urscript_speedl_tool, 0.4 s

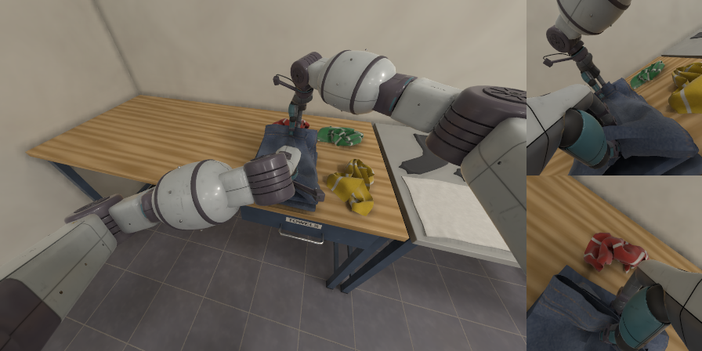R 130 410 685, -9 94 -33, 24 34 91, 9, tips 25 32 155, 30 63 155, 5 61 155. L 79 406 401, 8 94 33, -25 34 -91, 7, tips 19 -54 151, 30 -80 154, 6 -82 153. Base. Head 5 45. Camera 1325, 0 71 71, 100 0 0

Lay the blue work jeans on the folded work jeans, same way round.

speedl(in_tool([-0.001, 0.011, 0.029, 0.00, 0.00, 0.00]), a=5) # right
rq_move(254) # right
set_thumb([0.000, 0.000, 0.000]) # right
set_index([0.000, 0.000, 0.000]) # right
set_middle([0.000, 0.000, 0.000]) # right
speedl(in_tool([0.002, 0.011, 0.031, 0.00, 0.00, 0.00]), a=5) # left
rq_move(255) # left
set_thumb([0.000, 0.000, 0.000]) # left
set_index([0.000, 0.000, 0.000]) # left
set_middle([0.000, 0.000, 0.000]) # left
set_base([0.000, 0.000, 0.000])
set_head([0.00, 0.00])
